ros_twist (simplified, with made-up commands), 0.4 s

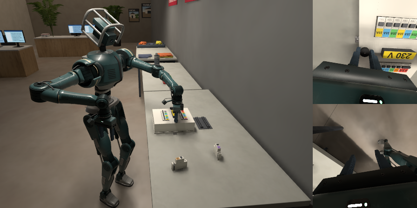R 330 -413 146, -1 -1 -100, -100 0 1, 58. L 577 3 98, -1 0 -100, -34 94 0, 27. Base. Camera 950 -1109 752, -38 82 -42, 91 42 0

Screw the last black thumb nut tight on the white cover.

right_twist: {linear: {x: 0.000, y: 0.000, z: 0.000}, angular: {x: 0.00, y: 0.00, z: 0.00}}
right_gripper: {position: 0.058}
left_twist: {linear: {x: -0.002, y: 0.000, z: 0.000}, angular: {x: 0.00, y: -0.02, z: -1.89}}
left_gripper: {position: 0.017}
cmd_vel: {linear: {x: 0.000, y: 0.000}, angular: {z: 0.000}}
